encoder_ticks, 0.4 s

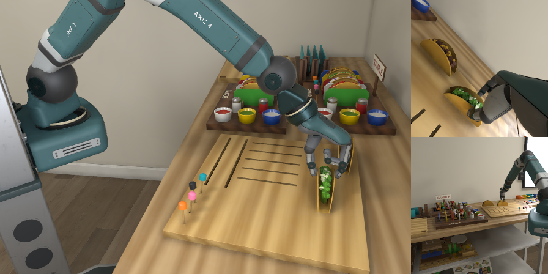R joints 52 40 90 13 -6, 468 -512 77, -5 -4 -100, 68 -74 -1, 18, tips 15 23 125, 15 69 125, 6 43 69. Torso joints 618. Base. Camera -62 -893 495, 47 75 -46, 83 -55 -6
2644,2505,3071,2198,1978,18,15,23,125,15,69,125,6,43,69,618,0,0,2048

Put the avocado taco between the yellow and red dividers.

2635,2501,3082,2177,1864,3,15,27,124,15,66,125,6,43,68,618,0,0,2048
